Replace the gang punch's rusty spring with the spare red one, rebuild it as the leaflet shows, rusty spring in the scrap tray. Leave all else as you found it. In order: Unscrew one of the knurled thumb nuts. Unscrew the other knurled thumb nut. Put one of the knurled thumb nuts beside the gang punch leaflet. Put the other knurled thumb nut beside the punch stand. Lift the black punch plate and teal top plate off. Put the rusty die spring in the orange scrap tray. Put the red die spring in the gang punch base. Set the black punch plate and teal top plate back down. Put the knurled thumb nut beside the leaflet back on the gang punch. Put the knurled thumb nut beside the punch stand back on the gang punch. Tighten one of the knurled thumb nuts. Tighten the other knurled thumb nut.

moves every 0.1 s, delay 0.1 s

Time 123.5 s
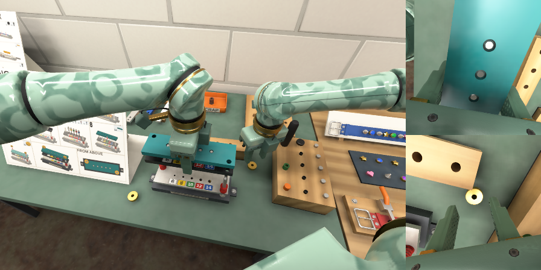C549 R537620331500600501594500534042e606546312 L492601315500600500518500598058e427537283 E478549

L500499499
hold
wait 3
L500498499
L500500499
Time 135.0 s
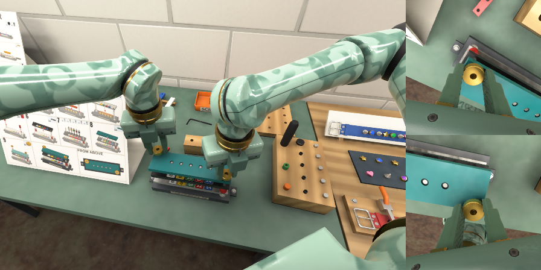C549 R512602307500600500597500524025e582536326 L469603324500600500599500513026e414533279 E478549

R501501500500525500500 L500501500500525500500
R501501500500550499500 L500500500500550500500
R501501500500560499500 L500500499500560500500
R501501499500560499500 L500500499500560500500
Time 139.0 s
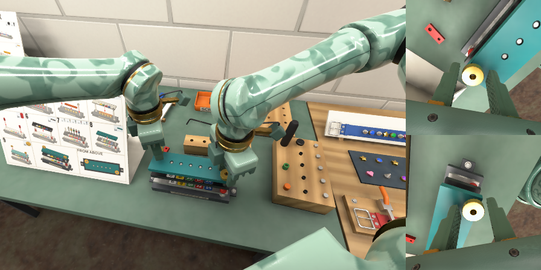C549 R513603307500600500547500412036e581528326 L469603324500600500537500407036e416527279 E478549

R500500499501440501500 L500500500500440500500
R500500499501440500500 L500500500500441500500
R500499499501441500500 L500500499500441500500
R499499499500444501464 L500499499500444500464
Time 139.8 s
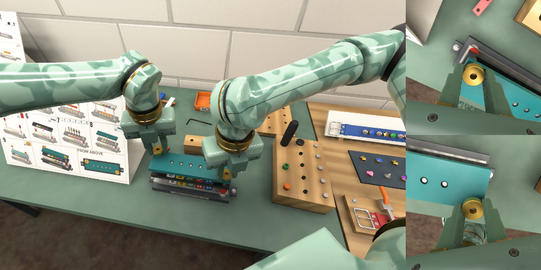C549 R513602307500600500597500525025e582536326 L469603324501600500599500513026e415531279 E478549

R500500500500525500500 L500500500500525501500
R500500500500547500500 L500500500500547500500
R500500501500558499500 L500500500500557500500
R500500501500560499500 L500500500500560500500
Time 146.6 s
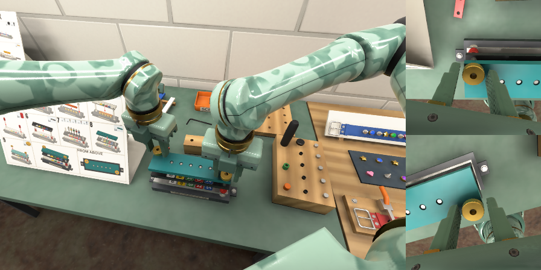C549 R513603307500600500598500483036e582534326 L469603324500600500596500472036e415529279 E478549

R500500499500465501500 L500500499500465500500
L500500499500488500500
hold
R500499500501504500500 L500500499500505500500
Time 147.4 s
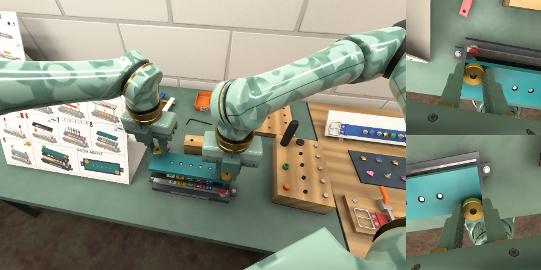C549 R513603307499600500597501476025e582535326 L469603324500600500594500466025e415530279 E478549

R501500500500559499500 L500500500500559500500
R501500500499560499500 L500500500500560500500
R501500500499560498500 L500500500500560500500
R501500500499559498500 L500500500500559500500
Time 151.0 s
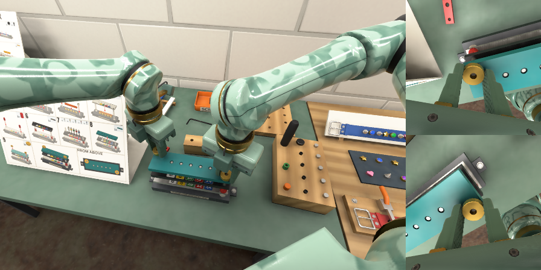C549 R513603307499600501578501437027e581533326 L469603324500600500570500429026e416528279 E478549

R501500500499559499500 L500500500500559500500
R501500500499559499500 L500500500500559500500
R501500500499560499500 L500500500500560500500
R501500500499559499500 L500500500500559500500
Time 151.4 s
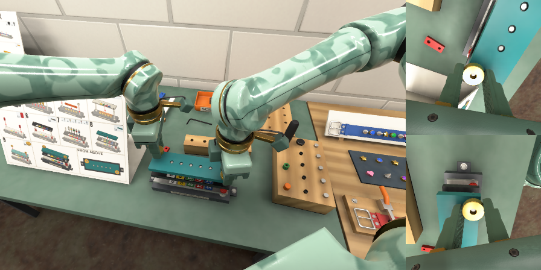C549 R513603307499600501500501400027e580528326 L469603324500600500489500401026e417526279 E478549

R501500500498560499500 L500500500500560501500
R501500500498560499500 L500500500500560501500
R501500500499559499500 L500500500500559500500
R501500500499556499500 L500500500500556500500
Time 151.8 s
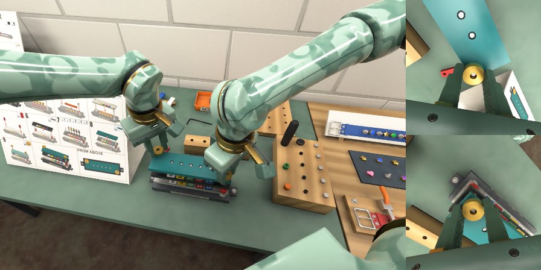C549 R513603307500600501422500438027e578522325 L469603324500600500415500447026e418524279 E478549

R501500500499535500500 L500500500500535501500
R501500500500512500500 L500500500500512501500
hold
hold
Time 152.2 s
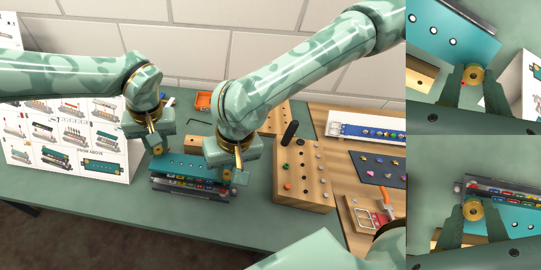C549 R513603307500600500403500476027e578519325 L469603324500600500401500487026e418523279 E478549

R500500500500498500510 L500499500500498500510
R500500500500492500500 L500500500500492500500
R500500499500474500500 L500500500500474501500
R500500499501455500500 L500500499500455500500
R500500500501444501500 L500499499500445500500
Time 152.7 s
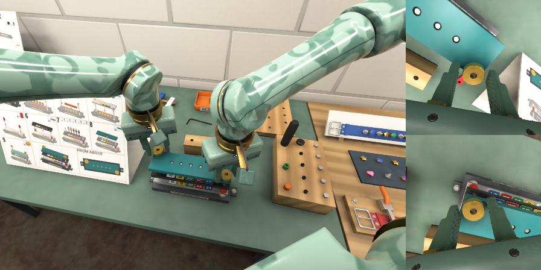C549 R513603307500600500409500459037e578520325 L469603324500600500405500469036e418524279 E478549

R500500499500441501500 L500499499500442500500
R500499499500441501500 L501500500500440500500
R500499500501440501500 L500500500500440500500
R500500500501441500500 L500499499501441500500
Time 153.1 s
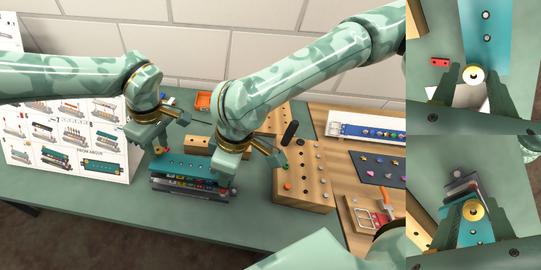C549 R513603307500600500472500404037e579525326 L469603324500600499462499408036e418525279 E478549

R500500499501441500500 L500499499501441500500
R500499499500441501500 L500500499500441500500e497507500
R501500499500441501500 L500500499500441500500
R501500500500441501500 L500500500501440500500
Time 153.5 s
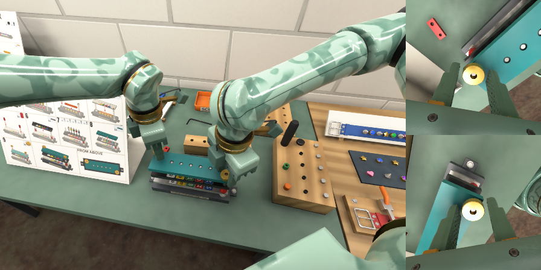C549 R513603307500600500557500418037e581530326 L469603324500600500548500412036e417527279 E478549

R500500500501441501500 L500500499501440500500
R499499499501440501500 L500500499500441500500
R500499499501445501463 L500500499500445500463
R500500499500465500500 L500499500500465500500
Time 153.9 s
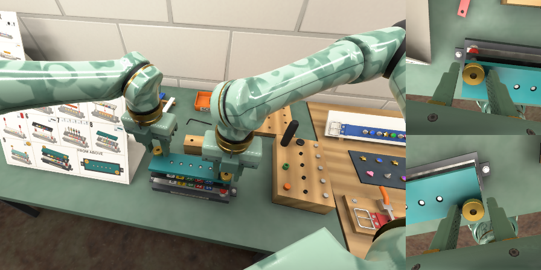C549 R513603307500600500600500494037e582536326 L469604324500600500598500482036e416529279 E478549

L500499500500487500500
hold
R500500499500505500500 L500499500500505500500
R500500499500525500500 L500499500500526500500
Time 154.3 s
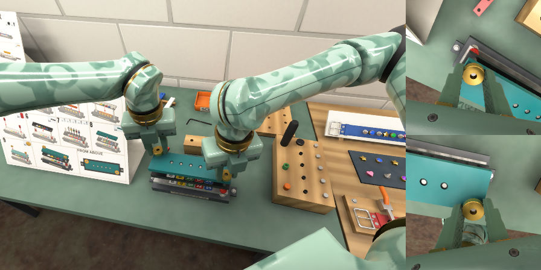C549 R513603307500600500597500525027e582537326 L469604324500600500599500514027e415530279 E478549

R500500499500547499500 L500499500500547500500
R500500499500558499500 L500499500500558500500
R500500499500559499500 L500499500500560500500
R500501499499559499500 L500499500500559500500
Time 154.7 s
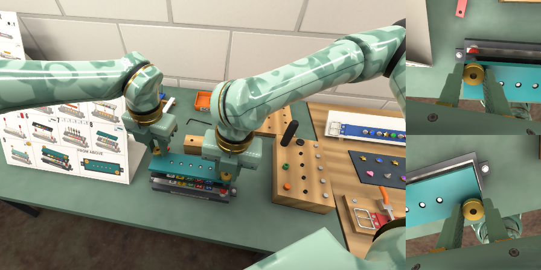C549 R513603307500600501594501466027e581534326 L469604324500600500590500456027e416529279 E478549

R500501499499560499500 L501499500500560500500
R500501499499560499500 L501499500500559500500
R500501499499559499500 L501499500500559500500
R500501499499559499500 L501499500500560500500
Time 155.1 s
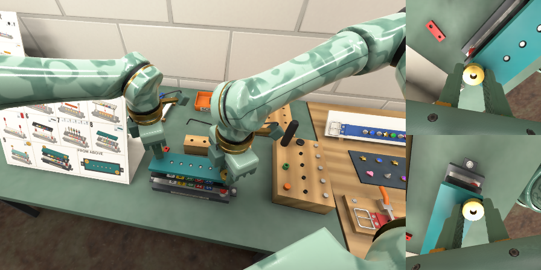C549 R513603307499600501532501405027e580529326 L469604324500600500522500402027e417526279 E478549

R501501499498559499500 L501499499500559500500
R501501500498560499500 L501499499500559500500
R501501500499559499500 L500498499500559501500
R500501500499559499500 L500498499500560501500
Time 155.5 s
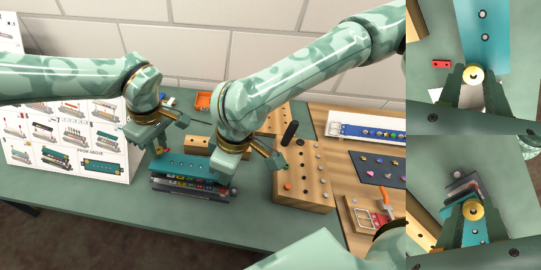C549 R513603307500600501446501416027e579524326 L469604324500600500438500422027e418525279 E478549

R501501500499555500510 L500498499499555501510
R501501500500533500509 L500498499499533501509
R500500499500506500500 L500498499500506500500
R500499499500476500500 L500500500500477500500
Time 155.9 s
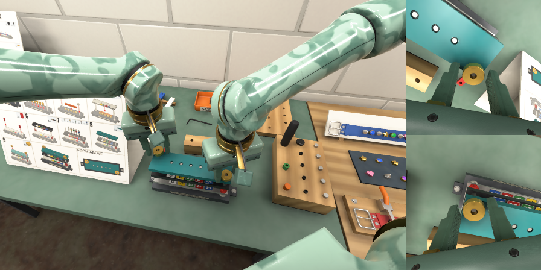C549 R513604307500600500404500473036e578520325 L469603324500600500401500484035e418523279 E478549

R500499500500455500500 L500500500500455500500
R500499500501445501500 L501500500500444500500
R500500499501441501500 L500500499500441500500
R500500499500440501500 L500500499500440500500
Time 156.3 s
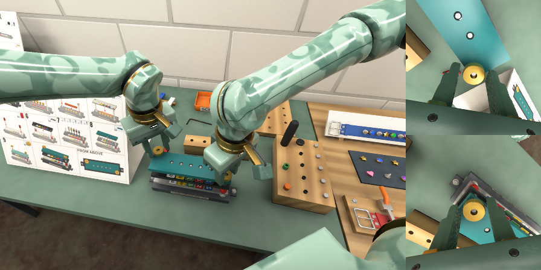C549 R513603307500600500441500419036e579524325 L469603324500600500433500426036e418525279 E478549

R500500500500440501500 L500500499501440500500
R500500500501440501500 L500500500501440500500
R500499499501440501500 L500500499500440500500e496508500
R500499499501441500500 L500500499500441500500
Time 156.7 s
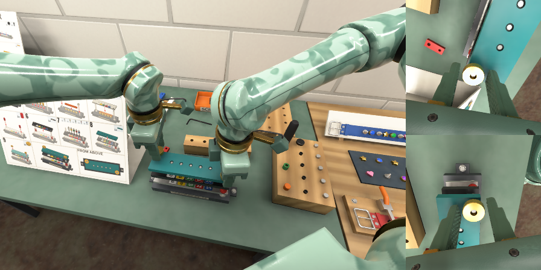C549 R513604307500600500527500404036e581530326 L469604324500600500516500401036e417527279 E478549

R500500499500441500500 L500500499500441500500
R500500499500440501500 L500499500500440500500
R500500500500441501500 L500500500500441500500
R500499500501440501500 L500500499501440500500
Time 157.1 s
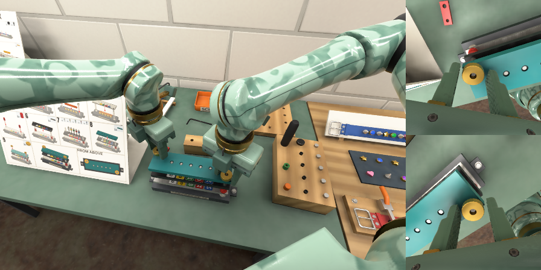C549 R513603307500600500587500451036e581533326 L470603324500600499581500441036e416528279 E478549

R499499500501445501464 L500500499501445500464
R500500499500466501500 L500499499500466500500
R500500499500488500500 L500500500500487500500
L500500500500498500500
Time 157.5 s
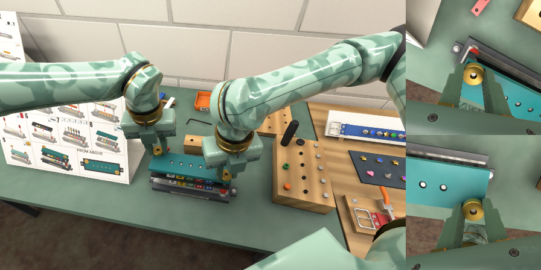C549 R513603307500600500597500523025e582537326 L469604324500600500599500512025e415530279 E478549

R500500499500505500500 L500500500500505500500
R500500499500526500500 L500500500500526500500
R500500499500547500500 L500500500500548500500
R500500499499558499500 L500500500500558500500
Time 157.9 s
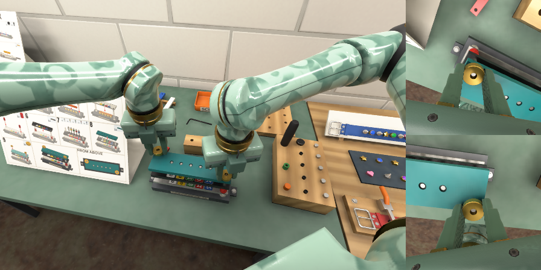C549 R513603307500600501600500509025e582536326 L469604324500600500600500498025e415530279 E478549

R500500499499560499500 L500499500500559500500
R500501499500559499500 L500499500500559500500
R500501499499560499500 L501499500500560500500
R500501499499559499500 L501499500500559500500
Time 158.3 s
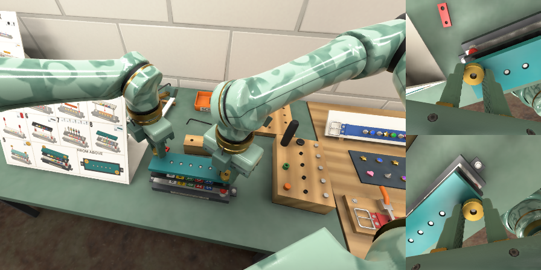C549 R513603307499600501562501421025e581530326 L469604324500600500552500415025e417527279 E478549

R500501499499559499500 L501499500500559500500
R500501499499560499500 L501499500500560500500
R500501499498560499500 L501499499500560500500
R500501500498560499500 L500499499500560500500
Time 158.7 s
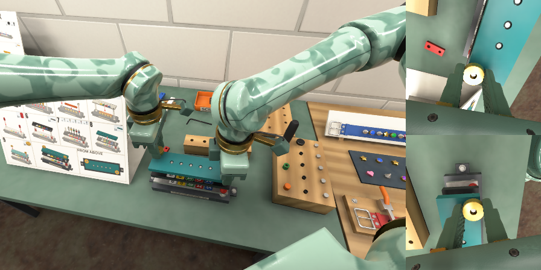C549 R513603307500600501488501401025e580526326 L469604324500600500478500403025e417526279 E478549

R500501500499559499500 L500499499500560501500
R500501500499559499500 L500499499500559501500
R500501500499555499500 L500499499500555500500
R500501500499535499500 L500499499500535500500
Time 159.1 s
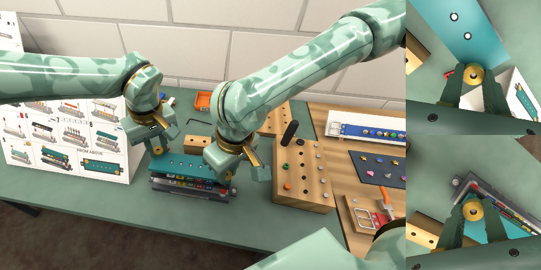C549 R513603307500600501410500456025e577520325 L469604324500600500406500467025e418524279 E478549

R500501500500512500500 L500499499500512500500
R501501500500502500500
hold
R500500499
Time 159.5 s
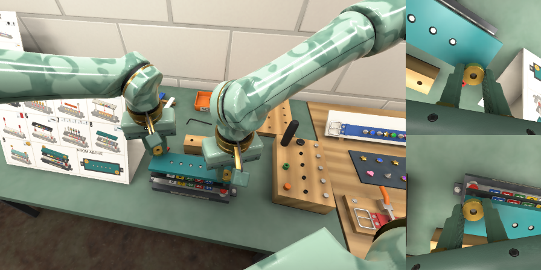C549 R513603307500600500403500476025e577519325 L469604324500600500401500487025e418524279 E478549

hold
hold
hold
R500500500500498500511 L500499499500498500511
R500501500500493500500 L500499499500493500500
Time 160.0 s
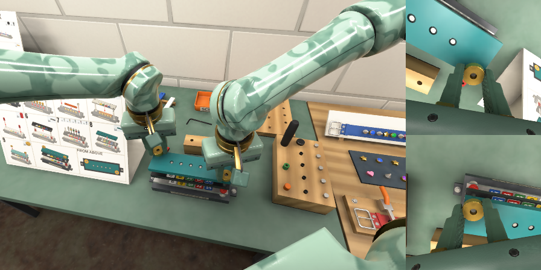C549 R513603307500600500403500475025e577519325 L469604324500600500401500486026e418524279 E478549

R500501500500474500500 L500499500500474500500
R500500500500455501500 L500499500500455500500
R500499500500445501500 L501500499500445500500
R501499499501441501500 L500500499500441500500
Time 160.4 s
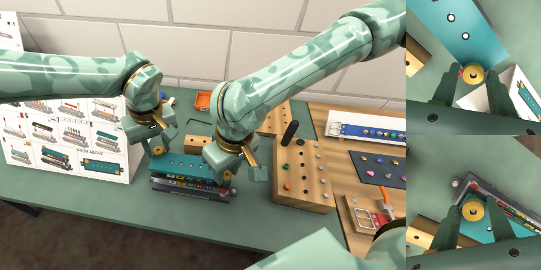C549 R513604307500600500425500434036e578522325 L469603324500600500418500442036e418524279 E478549

R500499499501441501500 L500500500500441500500
R500500500500441501500 L500499500501441500500
R500500500500440501500 L500500499501440500500
R500500499501441501500 L500500499500441499500
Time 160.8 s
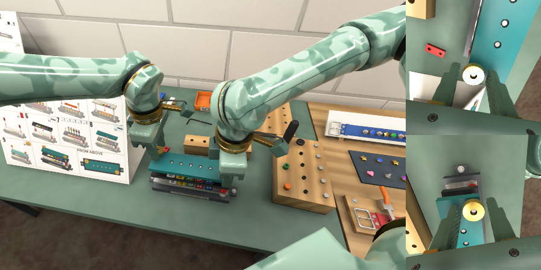C549 R513603307500600500516500401036e580528326 L469603324500600500505500400036e417526279 E478549

R500500499501441501500 L500500499500441499500
R500499499500441500500 L500500500500441500500
R500499499500440500500 L500500500500440500500
R500500500501440501500 L500500500500440500500
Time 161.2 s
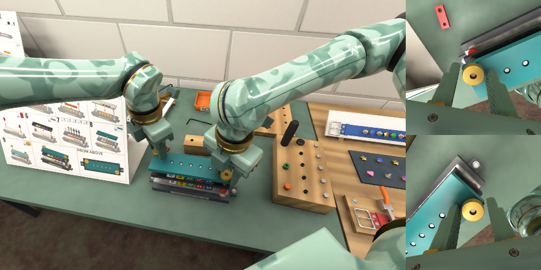C549 R513603307501600500587499450036e581533326 L469604324500600500581500441036e416528279 E478549

R500500500501440501500 L500500499500440500500
R500500499500445501464 L500499499500445500464
R500500499500465501500 L500499499500465501500
L500500499500487501500
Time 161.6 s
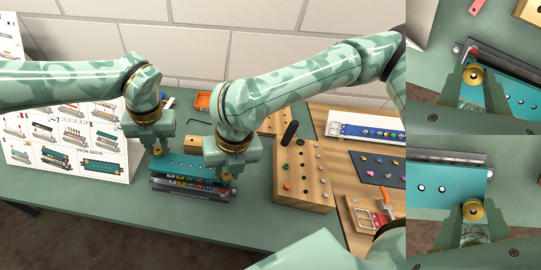C549 R513603307500600500597500523025e582537326 L469604324500600500599500512025e416529279 E478549

R500499500500498500500
R500499500500504500500 L500500499500505500500
R500500500500525500500 L500500500500526500500
R500500500500548500500 L500500500500547500500
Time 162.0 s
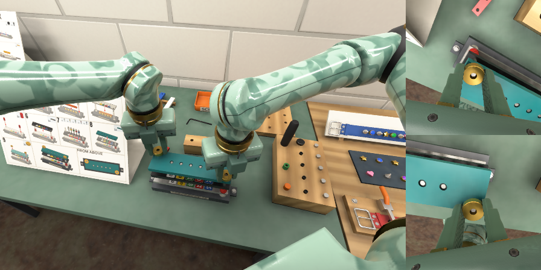C549 R513603307500600500598500517025e582537326 L469604324500600500600500506025e416529279 E478549

R500500500500558499500 L500500500500557500500
R500500500500560499500 L500500500500560500500
R500500500500559499500 L500500500500560500500
R501500500499559499500 L500500500500559500500
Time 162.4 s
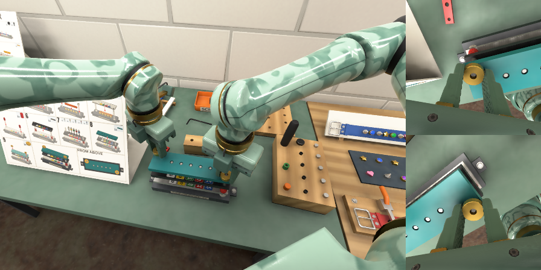C549 R513604307499600501578501437025e581533326 L469604324500600500570500429025e417527279 E478549

R501500500499559498500 L500500500500560500500
R501500500499560498500 L500500500500560500500
R501500500499560499500 L500500500500559500500
R501500499499559499500 L500500500500559500500
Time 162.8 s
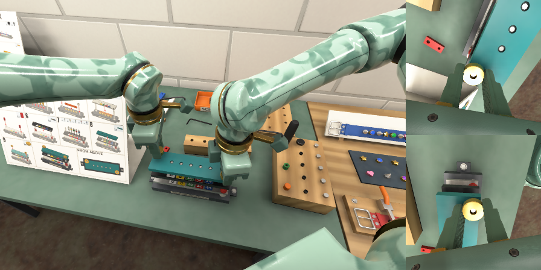C549 R513604307499600501500501400025e580528326 L469604324500600500489500401025e417525279 E478549

R501500499498560499500 L500500500500560500500
R501500499498560499500 L500500500500560500500
R501500499498559499500 L500500500500560501500
R501500499498555499500 L500499500500555501500
